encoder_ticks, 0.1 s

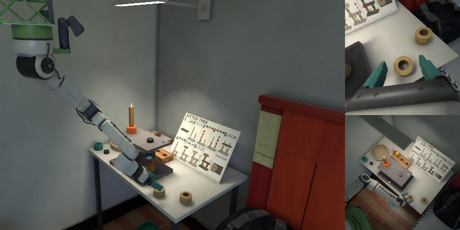R joints -46 48 118 90 11 -56 90, 819 -100 799, 77 -3 -64, -3 -100 1, 82. Torso joints 594. Base. Camera 426 -1164 1541, 38 87 -31, 92 -39 4
1529,2591,3394,3076,2172,1408,3077,82,594,0,0,2048

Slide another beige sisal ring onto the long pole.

1544,2582,3385,3040,2179,1429,3070,82,594,0,0,2048
